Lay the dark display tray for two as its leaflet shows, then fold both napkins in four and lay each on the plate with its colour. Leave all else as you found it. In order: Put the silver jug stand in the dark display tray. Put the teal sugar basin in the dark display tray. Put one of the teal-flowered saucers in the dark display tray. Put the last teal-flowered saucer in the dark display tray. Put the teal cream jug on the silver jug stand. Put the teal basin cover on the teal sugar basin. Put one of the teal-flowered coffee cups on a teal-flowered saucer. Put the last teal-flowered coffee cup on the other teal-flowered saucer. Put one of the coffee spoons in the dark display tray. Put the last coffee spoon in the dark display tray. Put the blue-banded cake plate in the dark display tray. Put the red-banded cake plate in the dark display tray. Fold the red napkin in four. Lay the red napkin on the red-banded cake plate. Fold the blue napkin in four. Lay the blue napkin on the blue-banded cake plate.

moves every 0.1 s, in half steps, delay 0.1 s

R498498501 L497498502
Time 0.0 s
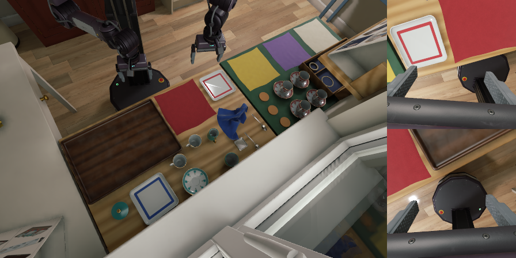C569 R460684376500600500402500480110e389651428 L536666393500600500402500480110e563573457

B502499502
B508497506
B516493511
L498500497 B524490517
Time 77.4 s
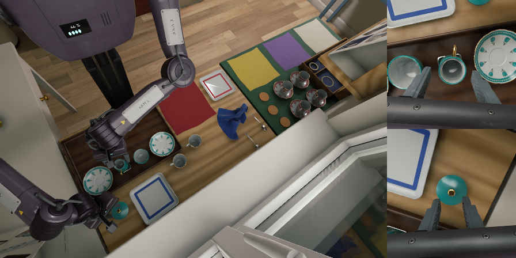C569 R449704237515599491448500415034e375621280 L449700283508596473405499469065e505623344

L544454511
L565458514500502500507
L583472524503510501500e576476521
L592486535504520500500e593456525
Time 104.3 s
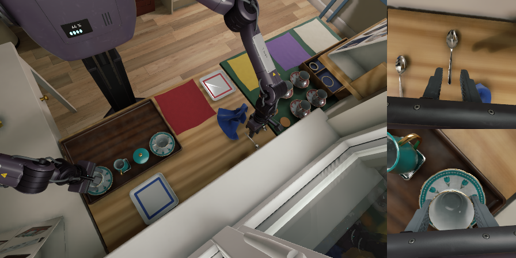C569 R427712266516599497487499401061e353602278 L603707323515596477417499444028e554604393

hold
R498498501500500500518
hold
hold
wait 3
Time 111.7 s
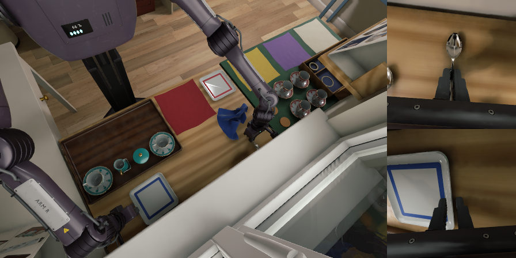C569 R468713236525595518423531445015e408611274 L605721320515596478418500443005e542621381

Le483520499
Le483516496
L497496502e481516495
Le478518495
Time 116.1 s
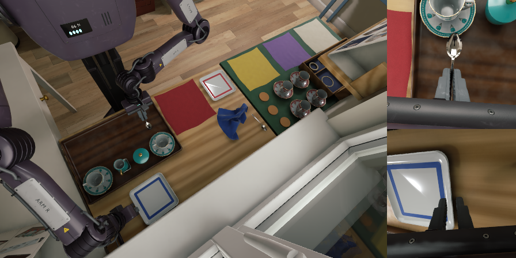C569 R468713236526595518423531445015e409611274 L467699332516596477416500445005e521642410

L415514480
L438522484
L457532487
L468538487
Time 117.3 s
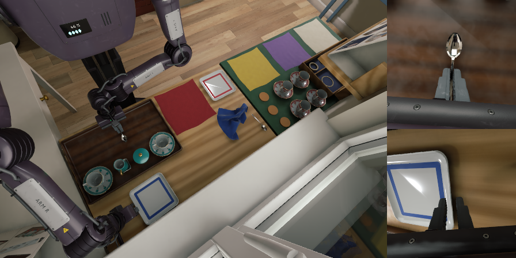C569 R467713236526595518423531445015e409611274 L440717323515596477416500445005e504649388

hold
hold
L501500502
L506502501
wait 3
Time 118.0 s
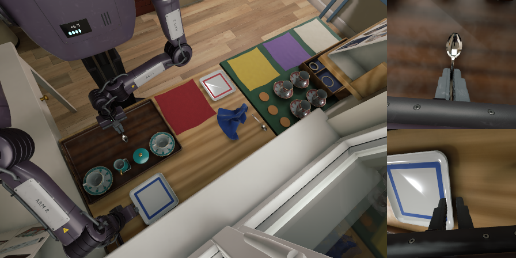C569 R467713236526595518423531445015e409611274 L441717323515596477416500445005e505649389

L500502504
L501506506501502502500
L501508506501504502500
L500508504
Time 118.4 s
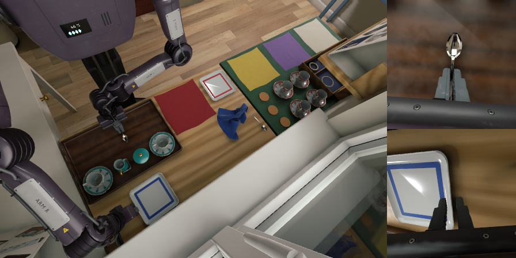C569 R467713236526595518423531445015e409611274 L441718324514596477416500446005e505649389

L500504504500502500500
hold
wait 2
L501498502500500500515
hold
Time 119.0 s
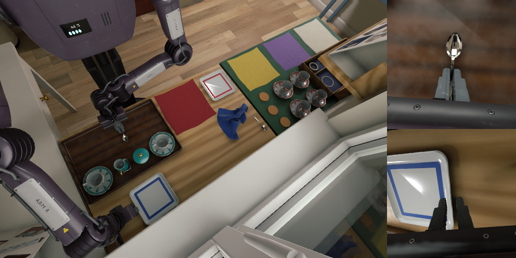C569 R467713236526595518423531445015e409611274 L441719324514596477415500447005e505649390

hold
L499500503
hold
hold
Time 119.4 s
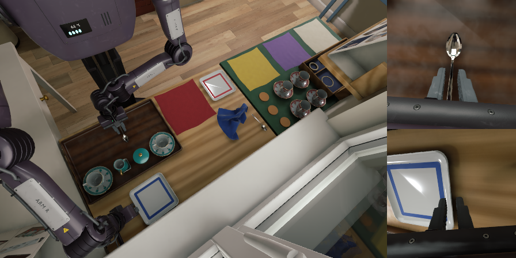C569 R467713236526595518423531445015e409611274 L441719324514596477415500447020e505649390

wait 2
L502488503
L505472504
L506454506
L506442506
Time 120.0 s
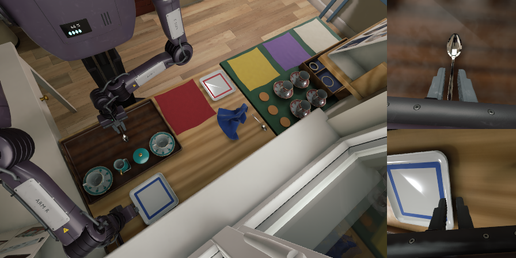C569 R467713236526595518423531445015e409611274 L442716324514596477415500447020e506649390

L510438508
L515438509
L531448512
L546462514
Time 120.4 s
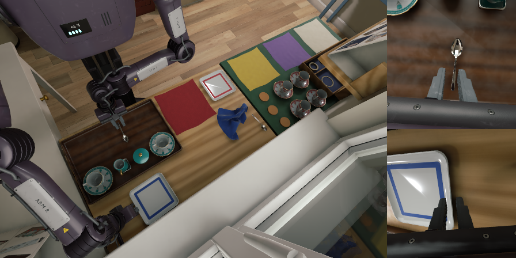C569 R467713236526595518423531445015e409611274 L444703325514596477415500447020e508648393

L571476520
L591488526500498500500
L601494527
L604496528
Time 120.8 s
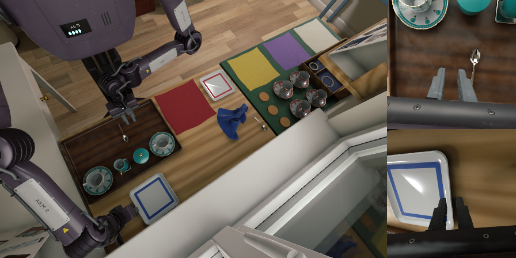C569 R467713236526595518423531445015e409611274 L459697329514596478415500447020e516646405

L603498526500500500500
L600496525500500500503
L601496527500498500500
L603496526
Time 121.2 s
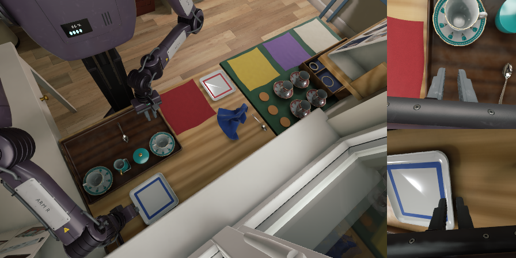C569 R468713236525595518423531445015e409611274 L482696334513597478415499447020e515640428

L605496525
L605496525
L605498525502498499500
L606498527e367528432
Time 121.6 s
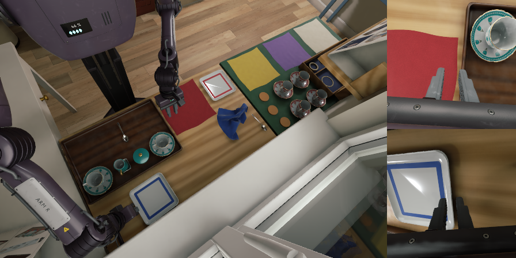C569 R467713236525595518423531445015e409611274 L505696340513597478416499446023e486640442

L606498524502498499500e395532398
L598498522e428528387
L558500514e473520422
L518500506500498500500e510512470
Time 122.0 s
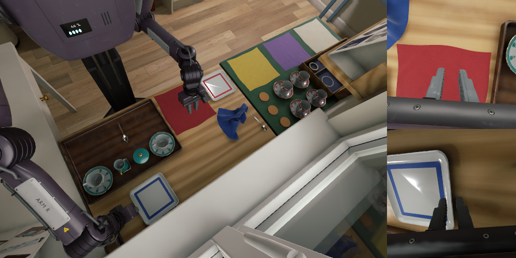C569 R467713236526595518423531445015e409611275 L527695346513597479416500446023e461645423

L501498502e524510493
Le525510492
Le526510489
Le525510487
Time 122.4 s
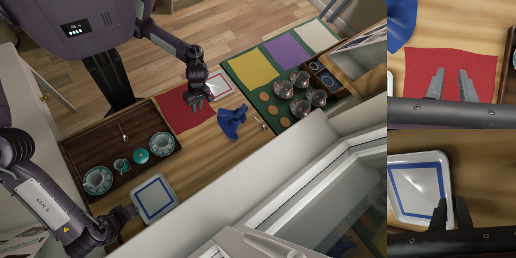C569 R468713236526595518423531445015e409611274 L530695346514597479416500445023e463647419

Le527510486
L508500502e526512477
L546500507e514516428
L586502510503500501500e512518382
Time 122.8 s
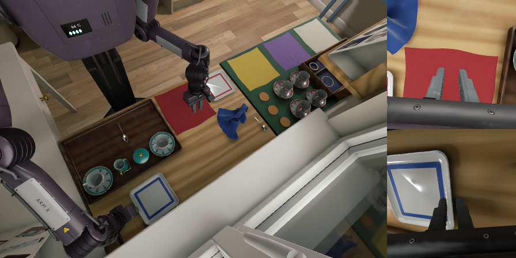C569 R468713236525595518423531445015e409611274 L530695346514597479416500445023e469649417

L600506507e531514378
L604506504501500502500e552508409
L605504503e565504446
L607502507503498501503e579500472
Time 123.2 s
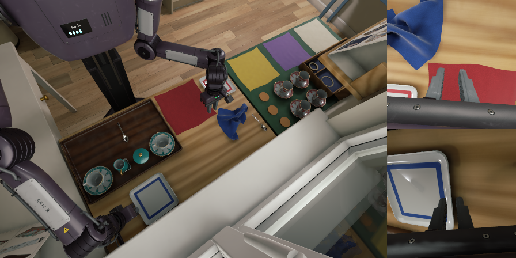C569 R468713236525595518423531445015e409611274 L551697347513597480416499445023e475652394

L607502510e594498492
L608502508
L609504506
R498498504 L608504504
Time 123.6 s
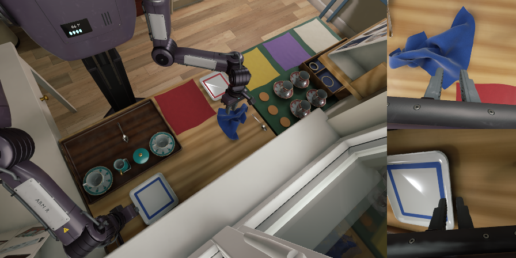C569 R468713236526595518423531445015e408611274 L574698348512597481417499445026e494651390

R499504506 L608504504502500499500
R500508507 L606502505
R502512508 L600504507502498499500
R502514508 L588510505
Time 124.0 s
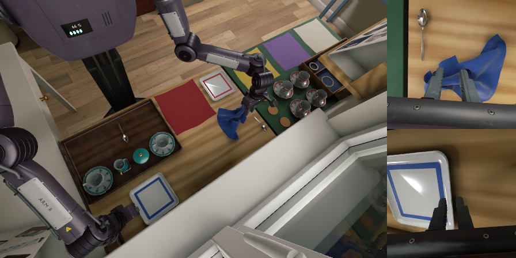C569 R468715236525595518423531445015e410612275 L598700348511598482417499445026e516645393

R501516509499500503500e542502519 L568522503500500500500
R501514509 L549530503
R502510508 L533528503
R500508507 L521520504
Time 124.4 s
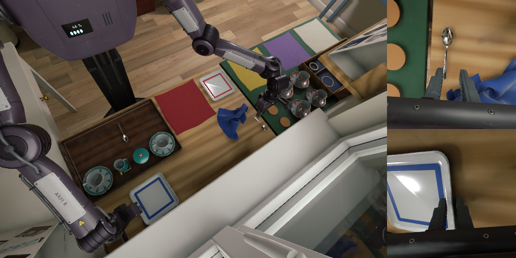C569 R470719237524595518422530445015e418613278 L614704349510598482417498444026e531636394

L508510502
R494498506
L496498500
hold
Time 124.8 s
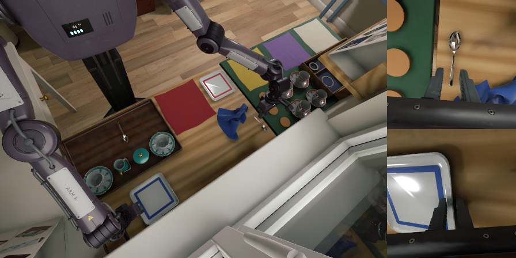C569 R470720237524595518422530445014e422613281 L617708349511598482417499444026e534633394

hold
hold
L494496499
L492496498
L493496500
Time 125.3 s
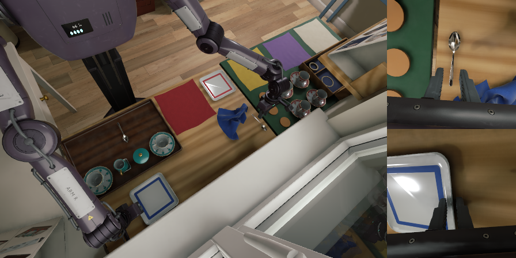C569 R470720237524595518422530445014e422613281 L617708349511598482417499444026e534633394

hold
hold
R495498508500500500485
hold
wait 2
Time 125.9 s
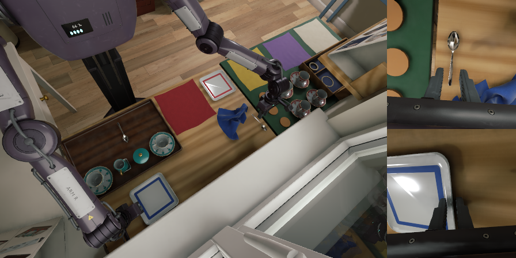C569 R470720237524595518422530445008e422613281 L617708349511598482417499444026e534634394

hold
hold
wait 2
R494494506501500497500e489498493
R494492506502500496500e481496488
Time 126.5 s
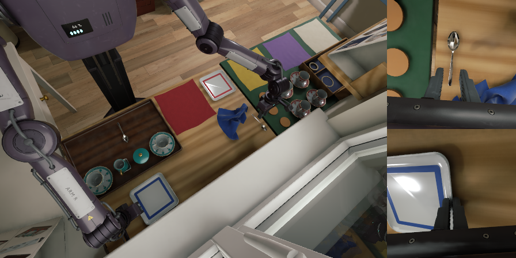C569 R470720237525595518422531445004e422614281 L617708349511598482417499444026e534634394

R493492504502500496500e485496491
R494490506502500496500e489498493
R494490506501500494500e493500497
R494490506501500494500e497500499
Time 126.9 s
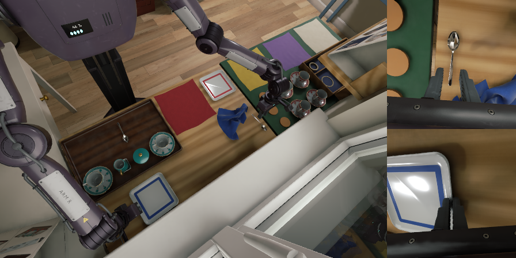C569 R470719237528594520423535446003e417613278 L617708349511598482417499444026e534634394

R494492506502500496500e500500500
R494492506502500496500
R494490506504500495500
R494490506503500493500
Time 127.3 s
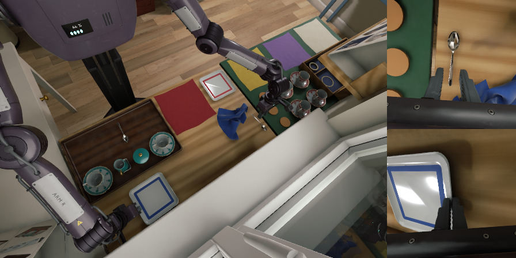C569 R470718238532592522425539447003e414613277 L617708349511598482417499444026e534634394

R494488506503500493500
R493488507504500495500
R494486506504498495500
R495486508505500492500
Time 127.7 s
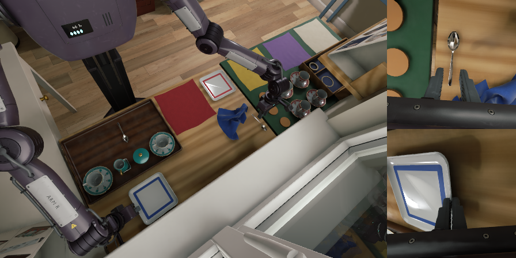C569 R470717238536590525427544448002e413613276 L617708349511598482417499444026e534634394

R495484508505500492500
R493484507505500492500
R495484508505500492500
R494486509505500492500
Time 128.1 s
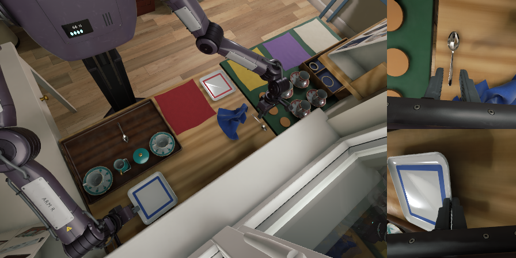C569 R470714238540587528429549449002e411612275 L617708349511598482417499444026e534634394

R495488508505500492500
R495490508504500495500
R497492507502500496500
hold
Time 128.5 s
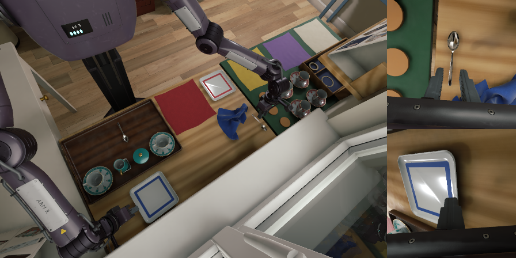C569 R469712239544584531431554451000e410612275 L617708349511598482417499444026e534634394

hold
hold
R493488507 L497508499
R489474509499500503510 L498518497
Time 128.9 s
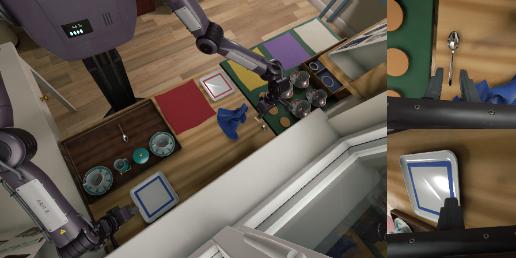C569 R469712239544584531432554451000e409612275 L617708349511598482417499444026e534634394

R480456510498500504508 L498526497
R477442512496500505511 L500528496
R471436513494500506500 L500530496
R472438515496500505514 L500530496502500499500
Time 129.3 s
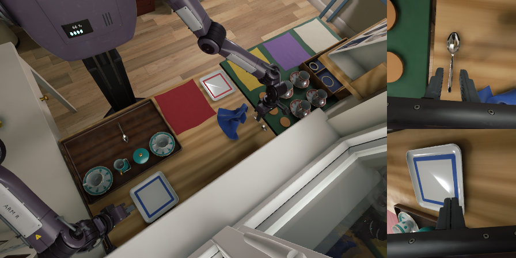C569 R466702240542586529430551450007e394610271 L617715347511598482417499444026e535632393

R465446519497500507500 L500528496
R458456523497500507500 L500522496
R438468533498500504500 L497510499
R420478542498500504500
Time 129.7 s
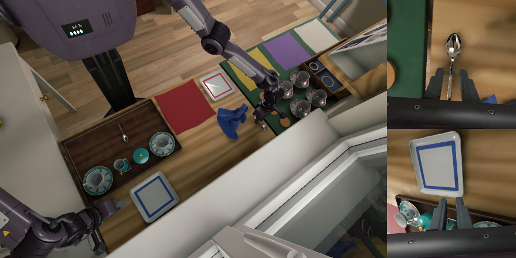C569 R458691244538589526427546449014e378606270 L618721346511598483417499444026e538629389

R407484548497502507500
R404486550497502507500
R405488551498500504500
R407488550498500504500
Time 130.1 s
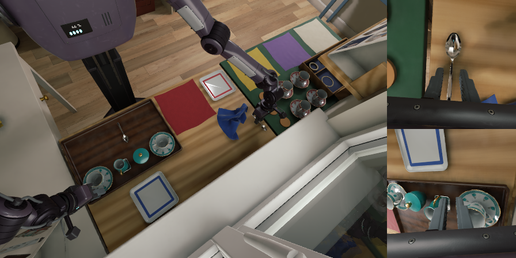C569 R437688254534591523425541448014e357602276 L618721347511598483417500444026e538629389

R408488549497502507500
R412488547497502507500
R420490542498502504500
R432492535498500504500
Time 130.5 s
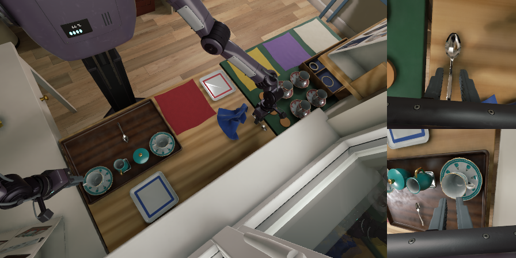C569 R418686265530593520422536448014e340592285 L618721346511598483417500444026e538629389

R452494525
R470496516
R486498508
hold
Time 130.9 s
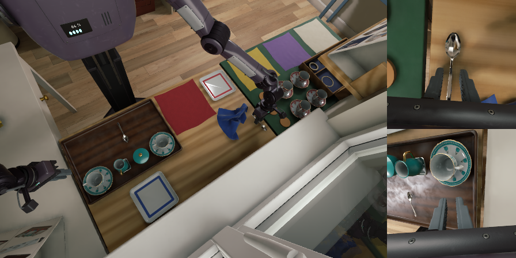C569 R409685269529594519422535448014e333585291 L617721346511598483417500444026e538629389

hold
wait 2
R498500501
R499500498 L498498504
hold
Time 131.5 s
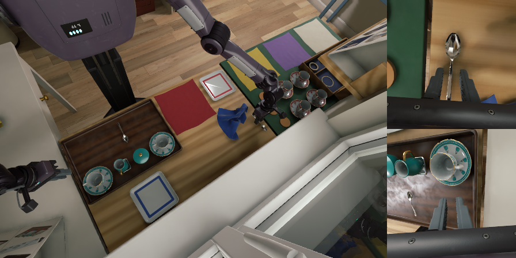C569 R409685269529594519422535448014e332585291 L618721346511598483417500444026e538629389

R500500500
hold
hold
L498496501499500498474
hold
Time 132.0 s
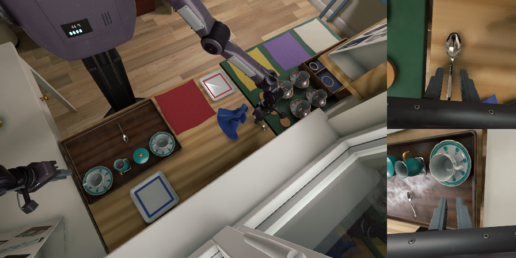C569 R409685269529594519422535448014e333585291 L618721347511598483417500444026e538629389

L497498502
hold
hold
hold
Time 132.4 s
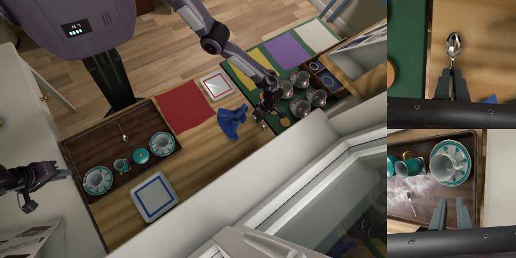C569 R409685269529594519422535448014e333585291 L618721347512598482417500444005e538629390

hold
hold
L497486502
L495474503
L493456504
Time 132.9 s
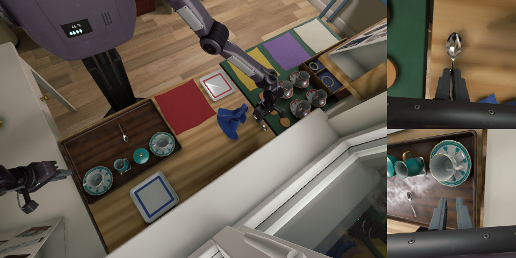C569 R409685269529594519422535448014e333585291 L618719347512598482417500444005e538630390

L491442505
L489434505
L486434504
L479442501501498502500
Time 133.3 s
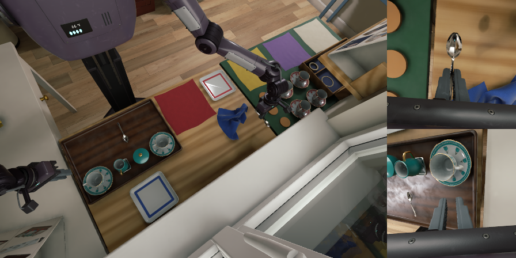C569 R409685269529594519422535448014e333585291 L616706347512598482417500444005e534634394

L467452497
L447464490500496500500
L429474487500494500500
L411482482501492502500
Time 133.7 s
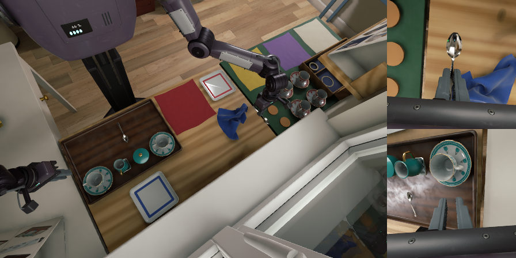C569 R409685269529594519422535448014e333585291 L607697346513598483419501442005e527639393

L400488479501490502500
L397492477498490501500
L397494477498490501500
L397494477501492502500
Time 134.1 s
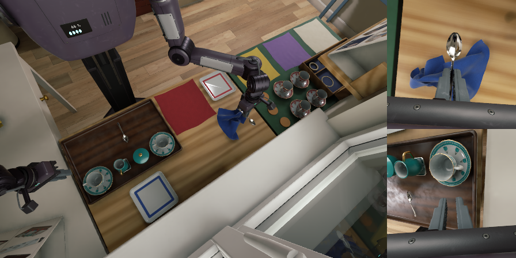C569 R409685269529594519422535448014e333585291 L586694341514598484423500436005e508648389

L397494477501492502500
L397494477498490501500
L397494477498490501500
L399494477501492502500
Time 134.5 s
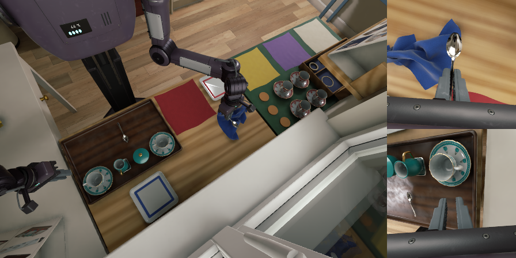C569 R409685269529594519422535448014e333585291 L564693336515598485428501431005e490652390

L398494476499492503500
L398494476498492501500
L400494475498490501500
R502498503498502501500 L402496474498490501500
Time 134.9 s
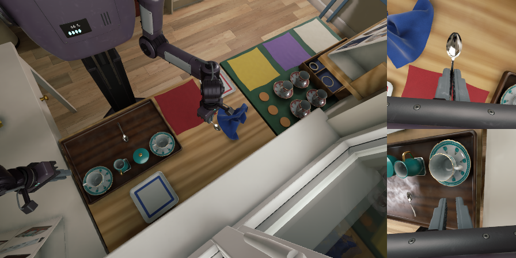C569 R409685269529594519422535448014e333585291 L541691330516598486433501426005e479653400

L402498471500490500500e510498531
R501498502500500500500 L403500468501490502500e520500521
L405500467499490503500e524500513
L404500465498490501500e528500504
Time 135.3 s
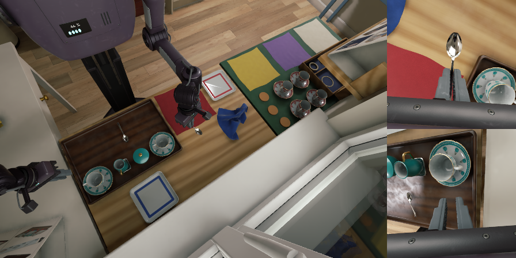C569 R409685269529594519422535448014e333585291 L519691323517598488439501421005e480652409

L404500465498492501500
R500498504 L404500465500490500500
L405500467500490500500
L404500465498490501500
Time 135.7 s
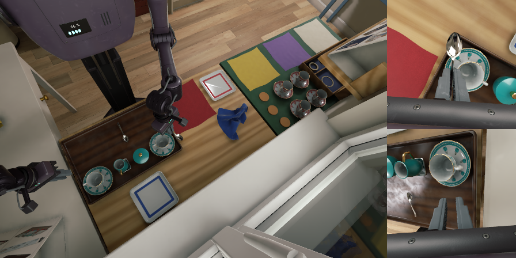C569 R409685269529594519422535448014e333585291 L498691315518598489445501416005e487652408

L404500465499490503500
L404498465499490503500
L404498465498490501500
L405498467500492500500
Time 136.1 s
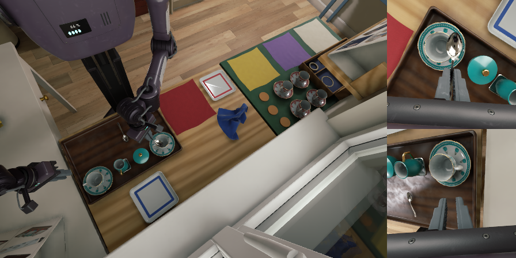C569 R409685269529594519422535448014e333585291 L476691307518598490452500412005e489653398

L407498468500492500500
L419498472498492501500
L435498479498494501500
L454498486498496501500
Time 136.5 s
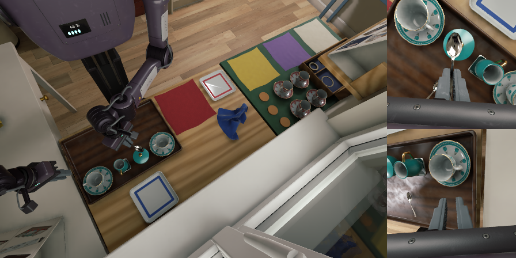C569 R409685269529594519422535448014e333585291 L457691300519598492458501409005e487651385

L471498492498496501500
L487500498
hold
hold
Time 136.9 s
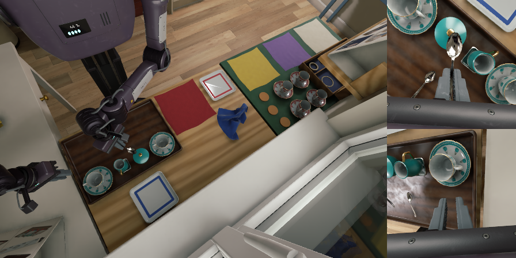C569 R409685269529594519422535448014e333585291 L452691298519598492460500408005e484650380

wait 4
L504500502
hold
hold
hold
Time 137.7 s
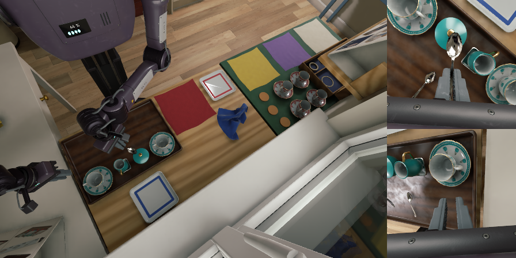C569 R409685269529594519422535448014e333585291 L452692298519598492460500408005e485650380

B500500497
B501499487
B501497473
B502496460
B502495448
